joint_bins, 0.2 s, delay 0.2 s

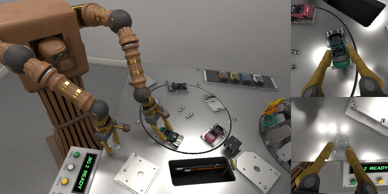R joints 103 -18 24 47 -26 -47 7, 595 37 17, 15 9 -98, 50 -86 0, 35. L joints 110 2 10 70 -88 -21 99, 684 253 28, 57 22 -79, 36 -93 0, 41. Torso joints 420. Camera 1003 -131 726, -55 45 -70, 60 80 3

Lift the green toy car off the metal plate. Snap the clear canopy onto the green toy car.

136 131 132 134 129 125 121 74 134 129 129 133 131 126 125 51 128
